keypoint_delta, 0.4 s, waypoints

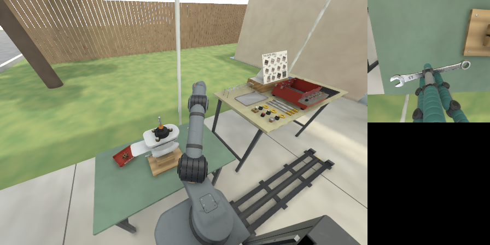R 98 656 725, -1 100 -2, -32 -2 -95, 21. Base. Camera 860, 0 67 74, 100 0 0

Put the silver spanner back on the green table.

R496630516487499487516501525 B500500500
